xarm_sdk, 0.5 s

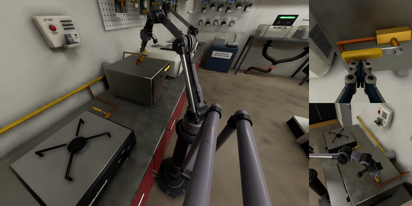R 521 -376 310, 42 -7 -91, 18 98 1, 0. Camera 37 404 535, 33 -68 -65, -90 -43 0
arm.set_servo_cartesian([520.7, -376.2, 310.3, 179.3, 25.0, 169.4])
arm.set_gripper_position(0)

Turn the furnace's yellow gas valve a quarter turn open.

arm.set_servo_cartesian([515.6, -376.7, 341.9, 179.7, 26.6, 169.6])
arm.set_gripper_position(321)
